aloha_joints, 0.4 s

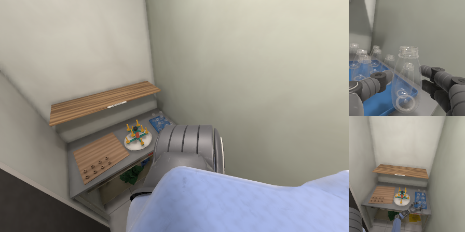R joints -13 7 34 91 55 -9 93, 331 -918 904, 2 -100 -4, -99 -2 16, 48, tips 0 -37 176, 15 31 178, -15 36 178. Torso joints 931. Base. Head -77 38. Camera 71 -92 1759, 18 -77 -62, -97 -23 0
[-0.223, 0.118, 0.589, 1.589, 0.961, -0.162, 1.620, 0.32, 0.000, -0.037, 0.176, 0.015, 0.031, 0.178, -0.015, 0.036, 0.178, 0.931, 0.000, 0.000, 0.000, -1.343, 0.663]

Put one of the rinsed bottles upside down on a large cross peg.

[-0.256, 0.116, 0.444, 1.744, 1.087, -0.163, 1.067, 0.22, 0.000, -0.029, 0.175, 0.015, 0.024, 0.176, -0.015, 0.029, 0.177, 0.931, 0.000, 0.000, 0.001, -1.342, 0.663]
